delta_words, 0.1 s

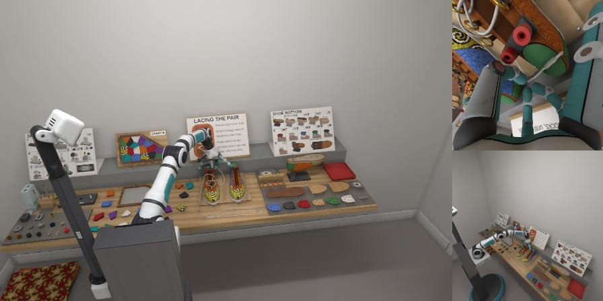R -118 1080 1558, 22 98 2, 17 -6 98, 14, tips 0 -15 133, 113 -37 129, 9 12 133, -9 12 132, -112 -36 130. Base. Camera 1203, -3 53 85, 100 5 0

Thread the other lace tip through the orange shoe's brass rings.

R up 6 away 1 close 1t500501500i501500500m499499499r500500500l499500499 B500500500
